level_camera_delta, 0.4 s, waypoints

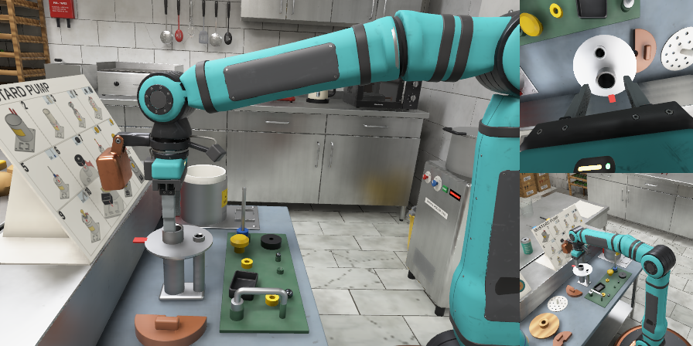R -150 297 626, 0 100 0, 8 0 -100, 60. Camera 469, 2 31 95, 100 -5 0

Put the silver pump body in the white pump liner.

R500530501
